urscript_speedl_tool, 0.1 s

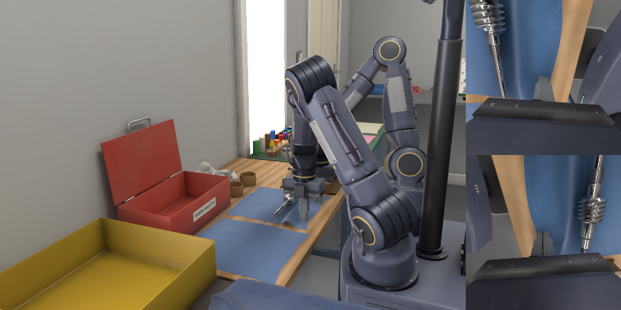R 261 547 1322, 0 100 0, -89 0 46, 1. L 192 547 1190, 0 100 0, 89 0 -46, 0. Camera 560, -1 28 96, 100 4 0

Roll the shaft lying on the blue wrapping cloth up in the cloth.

speedl(in_tool([-0.005, 0.003, -0.009, 0.00, 0.00, 0.00]), a=5) # right
rq_move(243) # right
speedl(in_tool([0.000, 0.000, 0.000, 0.00, 0.00, 0.00]), a=5) # left
rq_move(248) # left
